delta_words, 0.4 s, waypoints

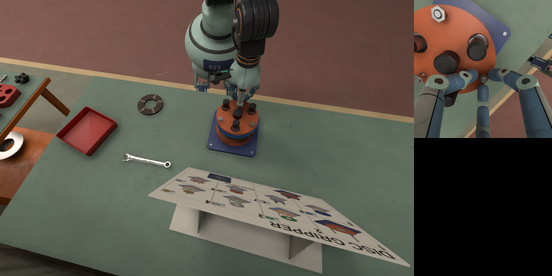R 97 491 407, 0 100 0, 19 0 98, 19, tips 0 -17 147, 16 8 146, -15 9 147. Base. Camera 614, -2 88 48, 100 2 0

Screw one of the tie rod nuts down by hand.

R down 2 ccw 8 close 9t500505500i496498500m504498500 B500500500
